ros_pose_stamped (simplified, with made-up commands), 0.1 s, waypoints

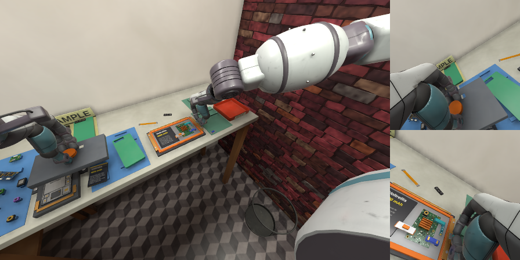R 624 -299 40, -1 0 -100, 99 -10 -1, 0, tips 24 46 134, 27 68 136, 9 55 79. L 629 143 118, 2 -3 -100, -100 0 -2, 27, tips 20 -35 153, 34 -83 154, 8 -83 154. Base. Camera 248 -43 429, 60 -38 -70, -53 -85 0
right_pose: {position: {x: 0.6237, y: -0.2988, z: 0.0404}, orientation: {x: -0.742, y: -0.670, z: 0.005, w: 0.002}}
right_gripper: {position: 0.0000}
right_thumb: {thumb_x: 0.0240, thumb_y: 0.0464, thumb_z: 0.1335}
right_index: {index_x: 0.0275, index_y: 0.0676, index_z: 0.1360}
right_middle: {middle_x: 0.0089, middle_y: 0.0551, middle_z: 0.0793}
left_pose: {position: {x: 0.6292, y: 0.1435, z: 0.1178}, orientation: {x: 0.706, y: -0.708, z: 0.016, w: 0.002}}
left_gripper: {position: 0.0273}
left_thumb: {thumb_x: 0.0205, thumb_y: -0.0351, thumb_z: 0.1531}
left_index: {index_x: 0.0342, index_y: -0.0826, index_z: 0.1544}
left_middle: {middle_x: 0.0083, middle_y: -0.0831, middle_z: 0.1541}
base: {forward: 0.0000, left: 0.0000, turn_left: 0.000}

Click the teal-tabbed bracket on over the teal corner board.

right_pose: {position: {x: 0.6548, y: -0.2616, z: 0.0311}, orientation: {x: -0.748, y: -0.663, z: 0.004, w: -0.002}}
right_thumb: {thumb_x: 0.0250, thumb_y: 0.0523, thumb_z: 0.1310}
right_index: {index_x: 0.0286, index_y: 0.0616, index_z: 0.1329}
right_middle: {middle_x: 0.0089, middle_y: 0.0542, middle_z: 0.0798}
left_pose: {position: {x: 0.6292, y: 0.1433, z: 0.1183}, orientation: {x: 0.706, y: -0.708, z: 0.017, w: 0.003}}
left_gripper: {position: 0.0120}
left_thumb: {thumb_x: 0.0219, thumb_y: -0.0454, thumb_z: 0.1515}
left_index: {index_x: 0.0327, index_y: -0.0782, index_z: 0.1533}
left_middle: {middle_x: 0.0082, middle_y: -0.0787, middle_z: 0.1528}
base: {forward: -0.0005, left: 0.0000, turn_left: 0.000}
